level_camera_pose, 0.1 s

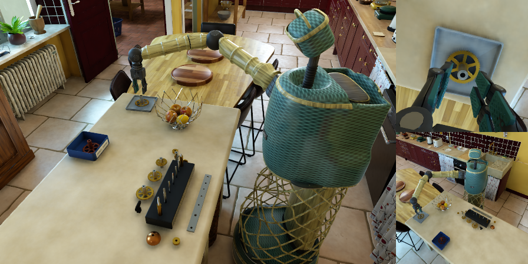R -371 924 1646, 0 100 0, -97 0 23, 42. Base. Camera 1037, 0 61 79, 100 0 0
R407731661500600500403500523042 B500500500

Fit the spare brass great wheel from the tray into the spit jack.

R407739662500600500402500517042
